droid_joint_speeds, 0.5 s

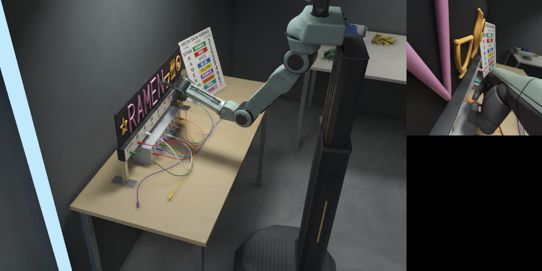R joints 20 27 80 -37 -78 90, 680 -346 1009, 41 -14 -90, -24 -97 4, 0, tips 21 42 129, 25 66 132, 8 54 76, -14 52 68. Torso joints 774. Base. Camera 230 1709 2305, 11 -80 -59, -99 -14 0

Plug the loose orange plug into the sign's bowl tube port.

[0.00, -0.03, 0.05, 0.00, -0.02, -0.02, 1.00, 0.000, 0.000, 0.000, 0.000, 0.000, 0.000, 0.000, 0.000, 0.000, 0.000, 0.000, 0.000, 0.000, 0.000, 0.000, 0.000]
